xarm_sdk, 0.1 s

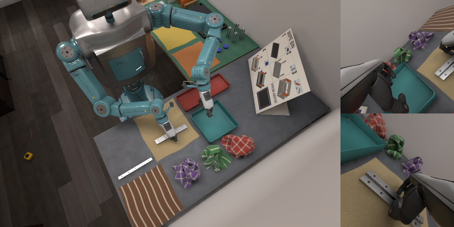R 587 14 767, 0 0 -100, 100 -3 0, 8, tips 18 30 106, 18 64 107, 7 44 67. L 594 223 883, -1 0 -100, -100 8 0, 32, tips 15 -15 109, 15 -79 109, 6 -44 74. Base. Camera 912 -132 1781, -40 19 -90, 51 86 -5
right.set_servo_cartesian([586.8, 14.4, 767.4, 179.8, -0.1, 88.3])
right.set_gripper_position(75)
right.move_thumb(17.6, 30.3, 106.3)
right.move_index(17.9, 63.7, 107.4)
right.move_middle(6.6, 43.8, 66.7)
left.set_servo_cartesian([594.1, 223.0, 882.7, 179.7, -0.1, -94.4])
left.set_gripper_position(280)
left.move_thumb(15.4, -14.8, 108.6)
left.move_index(15.5, -79.0, 109.4)
left.move_middle(6.3, -43.9, 73.8)
base.move(0.0, 0.0, 0.0)

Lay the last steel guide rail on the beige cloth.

right.set_servo_cartesian([586.8, 14.4, 775.4, 179.8, -0.1, 88.3])
right.set_gripper_position(116)
right.move_thumb(16.6, 26.3, 106.3)
right.move_index(17.1, 66.0, 107.4)
right.move_middle(6.6, 43.8, 72.7)
left.set_servo_cartesian([594.1, 223.0, 882.8, 179.7, -0.1, -94.4])
left.move_thumb(15.3, -14.7, 108.6)
left.move_index(15.3, -78.9, 109.4)
left.move_middle(6.3, -43.9, 73.9)
base.move(0.3, 0.0, 0.0)
